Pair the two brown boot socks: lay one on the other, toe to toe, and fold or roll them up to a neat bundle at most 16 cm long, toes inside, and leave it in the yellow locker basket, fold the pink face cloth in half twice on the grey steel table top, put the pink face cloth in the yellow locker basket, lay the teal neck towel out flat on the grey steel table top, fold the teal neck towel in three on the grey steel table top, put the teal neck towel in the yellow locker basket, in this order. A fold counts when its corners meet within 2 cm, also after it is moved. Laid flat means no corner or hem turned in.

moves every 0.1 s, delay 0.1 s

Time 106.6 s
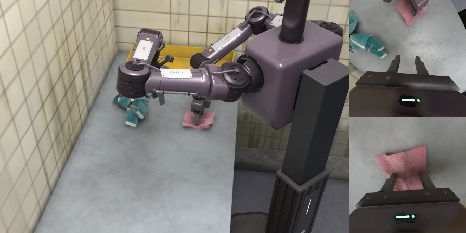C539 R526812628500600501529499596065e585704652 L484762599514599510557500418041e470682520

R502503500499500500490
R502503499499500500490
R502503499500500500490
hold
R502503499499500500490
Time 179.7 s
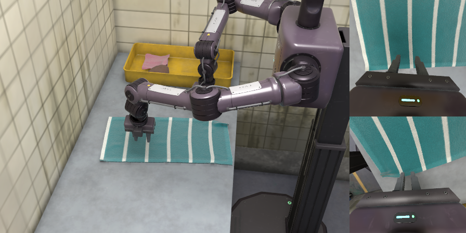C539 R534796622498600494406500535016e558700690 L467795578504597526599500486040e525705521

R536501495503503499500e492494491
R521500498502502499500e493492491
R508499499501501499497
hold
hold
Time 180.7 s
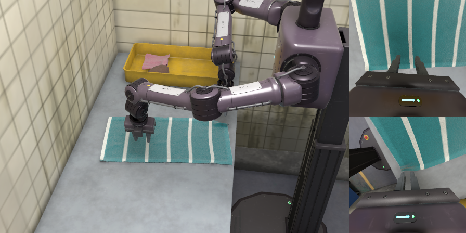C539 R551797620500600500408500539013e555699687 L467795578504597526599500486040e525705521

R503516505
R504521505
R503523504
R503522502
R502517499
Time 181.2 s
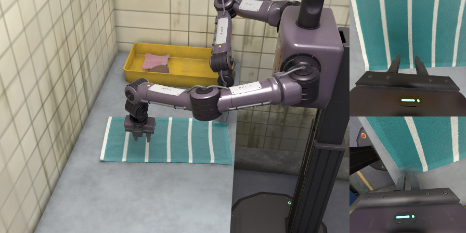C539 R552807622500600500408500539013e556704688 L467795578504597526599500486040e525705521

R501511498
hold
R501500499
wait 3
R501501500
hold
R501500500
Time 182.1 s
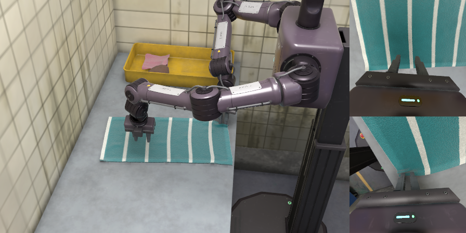C539 R552812622500600500408500539013e556708687 L467795578504597526599500486040e525705521

R501500502
R501500506
R501501510
R501501512
R501500513
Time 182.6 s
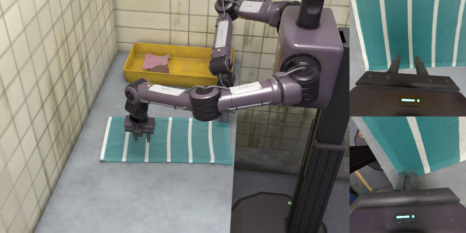C539 R552812624500600500408500539013e558707689 L467795578504597526599500486040e525705521

R502500512
R502501508
R501501504
hold
hold
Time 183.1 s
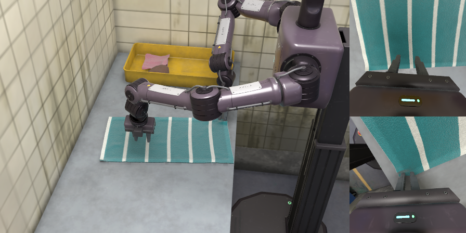C539 R552812629500600500408500539013e561706693 L468795578504597526599500486040e525705521

R501496501
R500490501500500500503
R496484499500499500503
R489480498499499500505 L502499498
R476480498498497501500 L502499497500499500500
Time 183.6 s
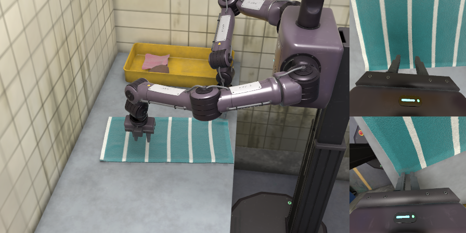C539 R551807629500600500408500538017e561704694 L468795578504597526599500485040e525705521

R464483497497495501504 L502500496500498500500
R453488496496493501500e493489494 L503500496500497500500
R445493496495492501504e490491490 L503500495500497500500
R441496496494492501500e487495485 L503501495500497500500
R440496496494492501505 L503501494500497501500
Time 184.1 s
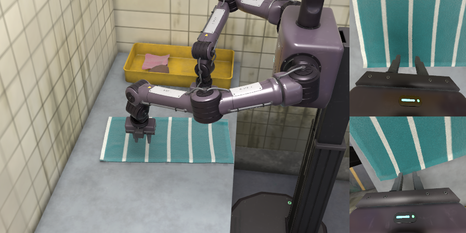C539 R526800627499600492404501528026e559698692 L468795576503597526599500490040e525705518

R441496496495492502500 L503501495500497500500
R442496496495492502504 L503500495500497500500
R441496497495492502500 L503500495
R442496497494492502503 L503500494500498500500
R446496497495493501500 L503500495500497500500
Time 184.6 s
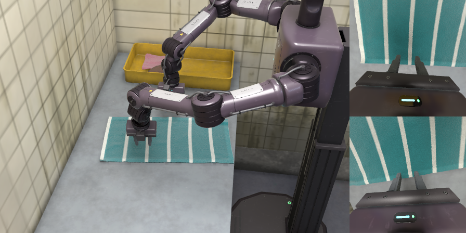C539 R492798626499598481401501512038e550698680 L469796573501597526600500495040e526705514

R451497498496494501500 L503500496500497500500
R461497498497495502500e486506452 L503500497500498500500
R472497499498496502500 L502499497
R485496500
R497497501499500501503
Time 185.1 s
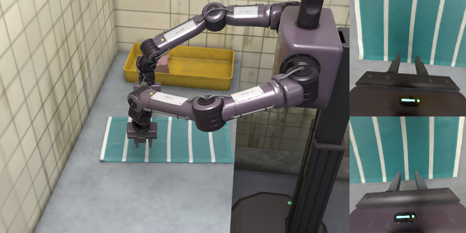C539 R470797624500597475400501501038e541701656 L469796571500597526600500499040e527707511

hold
hold
R503500500 L502500501
hold
hold
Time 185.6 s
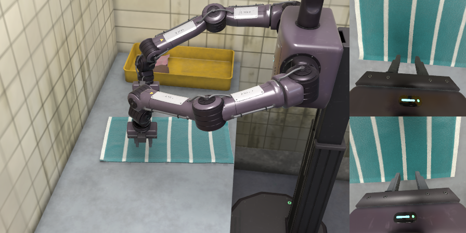C539 R469797625500597474400500501041e541701655 L469797571500597526600500499040e527706511

hold
hold
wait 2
R504499501
hold
hold
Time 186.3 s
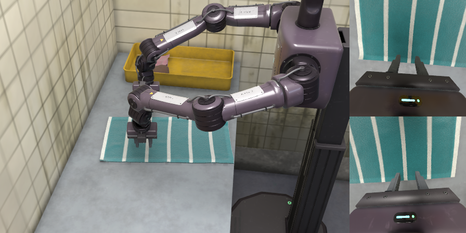C539 R470797625500597474400500501041e541701655 L469797571500597526600500499040e527706511

R503502501 L502502500
R504506501 L502506500
R504513501 L502513500
R503518502 L501519500
R504522501 L501522500
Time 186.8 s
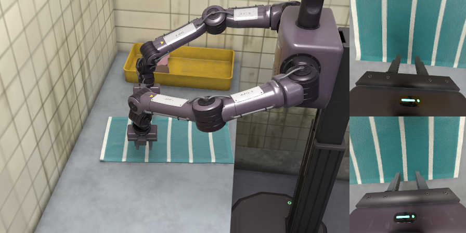C539 R470801625500597474400500501041e541703654 L469801571500597526600500499040e527708512

R504523501500501500500 L501522500
R504519501 L502519500
R503513502 L502513500
R504506501 L502506499500501501500
R504501501500500501497
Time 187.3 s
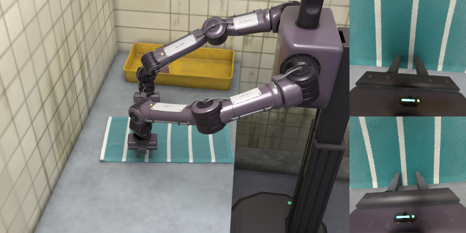C539 R470811625500597474400500502041e542712647 L469811571500597526600500498040e527714516

L501501500
hold
R504502501501500499509
hold
R505501501500500500500
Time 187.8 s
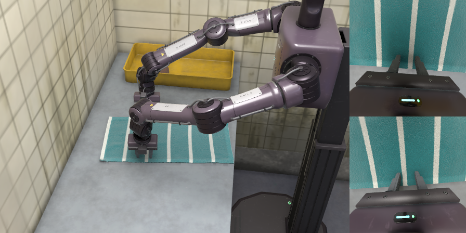C539 R470811625500597474400500502038e542712647 L469811571500597526600501498040e527714517

hold
R504502501
hold
hold
hold
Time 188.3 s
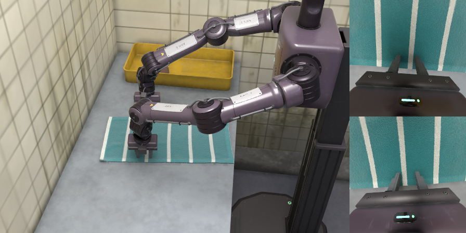C539 R470811625499597474400500502040e542712647 L469811571500597526600501498040e527714517

L502501500
R504501501
hold
R504501501500500500490 L502502500500500500490
R504501501500500500490 L502502500500500500490
R504501501500500500490 L502501500500500500490
R504501501500501500490
R504502501500501500490
R504501501500500500490 L502502500499500499490
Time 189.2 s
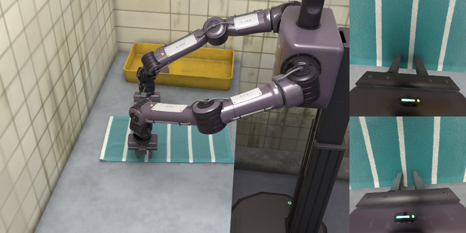C539 R470811625499597474400500502030e542712647 L469811571500597526600501498032e527714516

R504501501500500500490 L502502500499500499490
R504502501500500500490 L502501500500500500490
R504501501501500500495 L502501500500500500490
R504501501501500500495 L502502500500500500490
L502501500500500500490
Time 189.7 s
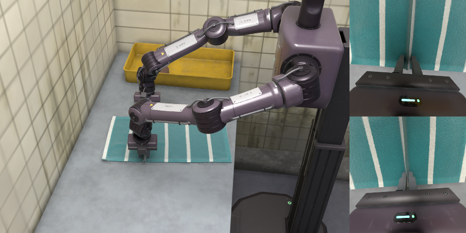C539 R470811625499597474400500502005e542712648 L469811571500597526600500498020e527714517

L502501500500500500490
hold
R504501501500500500490 L502502500500500500493
L502502500500500500495
L502501500499500500495
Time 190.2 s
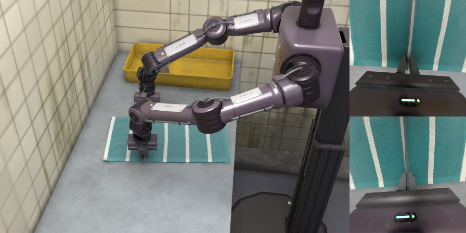C539 R470811625499597474400500502004e542712648 L469811571500597526600500498010e527714517

hold
L502502500
hold
L502501500500500500490
L502502500
R504502500
hold
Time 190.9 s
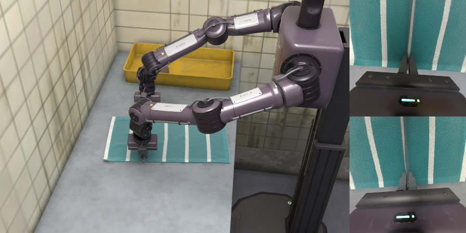C539 R470811625499597474400499502004e542712648 L469811571500597526600501498004e527714517

R504501501
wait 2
R505496501 L504496500
R507489500 L505489500
R509478500 L507477501
R511467500 L509465501
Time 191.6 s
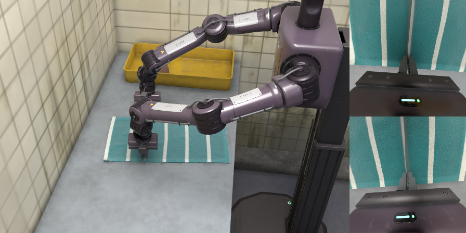C539 R470809625499597475400500502004e542710651 L469810571500597525600500498004e527713515

R515457500499500502500 L513457501500500502500
R518452499500500504500 L516452501501500504500
R519449499500500506500 L518450500500500506500
R519450499500500508500 L519451500500500508500
R518453499500500508500e518477531 L518453500500500508500e510480478
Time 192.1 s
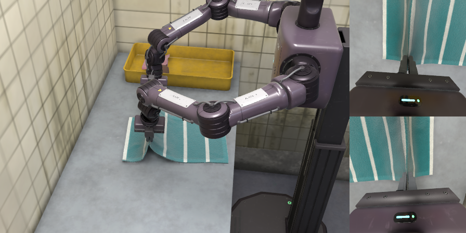C539 R477786625493596475400493502004e547695674 L476786571494596526600507498004e530704500

R517458499499500507500e516478523 L517457500500500507500
R513467499499499506500e513485517 L513467500500500506500
R509476500500499505500e509492511 L509477501500500505500
R505487500 L505487501
hold
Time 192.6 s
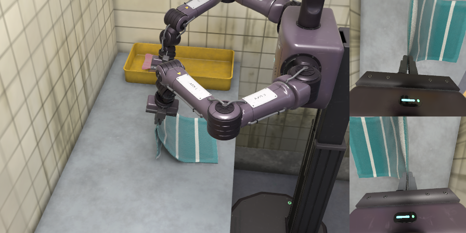C539 R485766624480595474402480502004e556685688 L484766571481595526598520498004e535696490

hold
hold
hold
hold
R501499500
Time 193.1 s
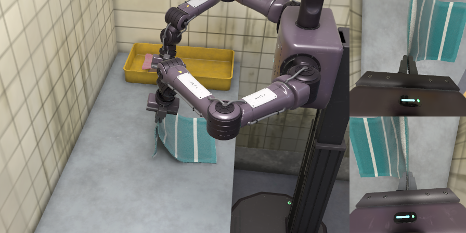C539 R485765624481595474402480502004e556685688 L484765571481595526598520498004e535695490

L501500499
hold
hold
hold
R501499500
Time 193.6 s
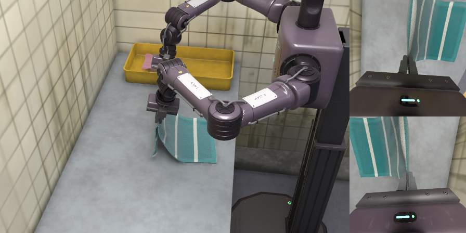C539 R485765624480595474402480502004e556685688 L484765571481595526598520498004e535695490

hold
hold
hold
R506500500500500502500 L506499500500500502500
R513500499500500503500 L513499500500500503500
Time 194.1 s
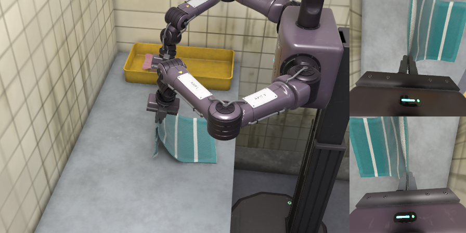C539 R485765624480595474402480502004e556685688 L484765571481595526598520498004e535695490

R523500499500500504500 L523499500500500504500
R531501499500500506500 L532501499501500506500
R537506498500500507500 L538505499501501508500
R540512498500500508500 L541511499500501508500
R539519499500500508500 L539519499500500508500
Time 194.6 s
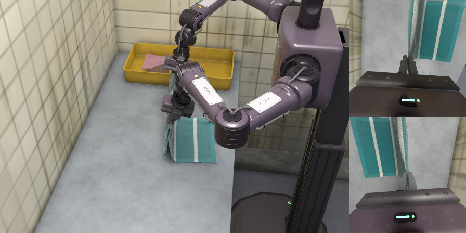C539 R498767624472593475404472502004e564687697 L497766570472592527596529498004e541698482

R537525499500500508500e518512515 L537525499500500509500
R534528499499500508500 L534528499500500509500e510514492
R532530499499500508500 L532531498500500508500e510515493
R531531499500500508500 L531532499501500507500
R529531499500500507500 L529532500501500507500
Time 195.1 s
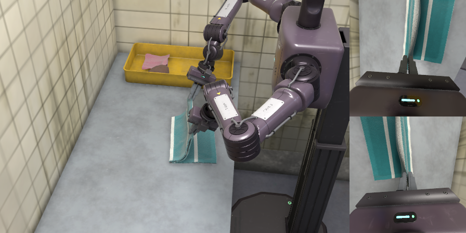C539 R518781623458587475409458502004e575695706 L517780570458587527590544498004e547705477

R526530499500500506500 L526529500500500506500
R524529499500500505500 L524528500500500505500
R522527499500500504500 L522527500501501504500e508508498
R520525500500500504500 L520525499501500504500
R518522500 L516522499500500504500
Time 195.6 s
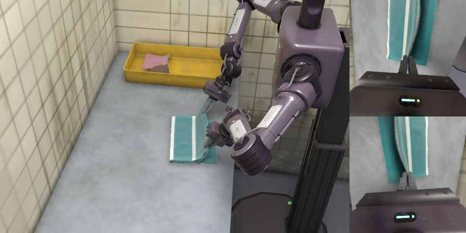C539 R532797622450583475414449502004e583706709 L531798569451583527586552498004e553714473

R515519500500500502500e510517501 L513519500e496515509
R511515500e510516500 L510514501e500515506
R509510500500500501516e507511500 L508510500501500501516e500511506
R505504499 L505505500e500507504
R502501500500500501500
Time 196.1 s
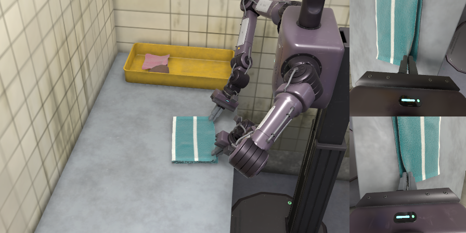C539 R539807622448582476415447502004e588714709 L538807569448581527584554498004e552720477

hold
hold
hold
hold
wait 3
R500500498 L500500500
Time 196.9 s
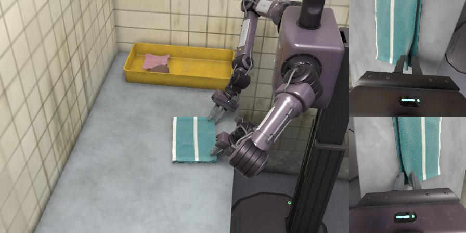C539 R539808622447581476416446502020e588714709 L538808569448581528584555498020e552721477

R499500498
hold
hold
hold
R503496501 L504496499
R506492502 L506492497e506499495
